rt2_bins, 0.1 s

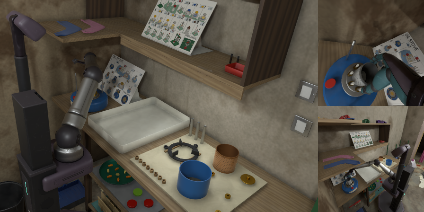R 493 568 176, -6 0 -100, 61 79 -4, 87, tips 15 -4 124, 24 97 126, 7 98 125, -10 41 61, -22 39 56. Base. Camera -429 -1100 1008, 62 64 -46, 75 -66 9

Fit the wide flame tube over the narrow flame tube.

0 128 128 131 128 128 128 24 128 128 128 128 128 128 128 128 128 128 128 128 128 128 128 128 128 128
